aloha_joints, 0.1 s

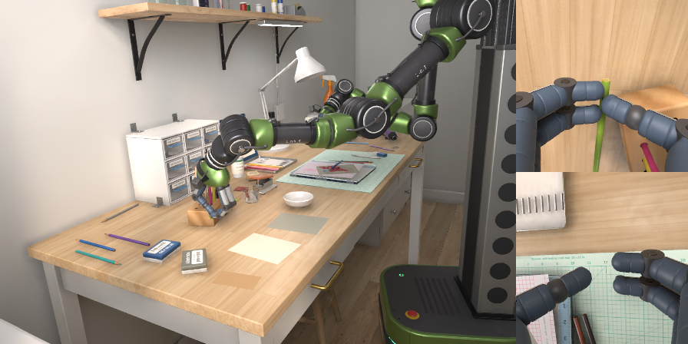R joints 12 -6 127 45 -90 101, 501 -220 817, 42 0 -91, -30 -94 -14, 17, tips 0 -17 129, 12 16 131, -12 16 131. L joints 30 46 50 36 -67 125, 722 512 786, 9 -3 -100, 94 -33 9, 0, tips 0 8 129, 12 -7 131, -12 -7 131. Torso joints 499. Base. Camera 402 1458 1188, 19 -94 -28, -98 -18 -6
[0.525, 0.803, 0.867, 0.630, -1.170, 2.176, 0.00, 0.000, 0.008, 0.129, 0.012, -0.007, 0.131, -0.012, -0.007, 0.131, 0.218, -0.106, 2.224, 0.784, -1.563, 1.769, 0.13, 0.000, -0.017, 0.129, 0.012, 0.016, 0.131, -0.012, 0.016, 0.131, 0.499, 0.000, 0.000, 0.000]

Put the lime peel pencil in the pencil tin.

[0.560, 0.826, 1.023, 0.611, -1.336, 2.257, 0.00, 0.000, -0.005, 0.119, 0.012, 0.007, 0.122, -0.012, 0.005, 0.123, 0.218, -0.107, 2.225, 0.784, -1.563, 1.768, 0.13, 0.000, -0.017, 0.129, 0.012, 0.016, 0.130, -0.012, 0.016, 0.131, 0.499, 0.000, 0.000, 0.000]
